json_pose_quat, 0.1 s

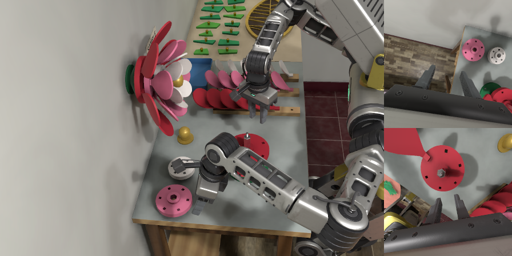R 370 47 189, -1 -2 -100, 88 -47 0, 30. L 459 412 213, 34 4 -94, 13 -99 0, 60. Base. Camera 209 1012 1086, 27 -67 -69, -95 -28 -10
{"right": {"position": [0.370, 0.047, 0.189], "rotation": [0.006, 0.856, 0.517, -0.007], "gripper": 0.030}, "left": {"position": [0.459, 0.412, 0.213], "rotation": [0.011, -0.983, -0.063, -0.173], "gripper": 0.060}, "base": [0.000, 0.000, 0.000]}

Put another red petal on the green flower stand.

{"right": {"position": [0.359, -0.019, 0.178], "rotation": [0.004, 0.916, 0.401, -0.016]}, "left": {"position": [0.459, 0.412, 0.212], "rotation": [0.012, -0.983, -0.063, -0.172]}}
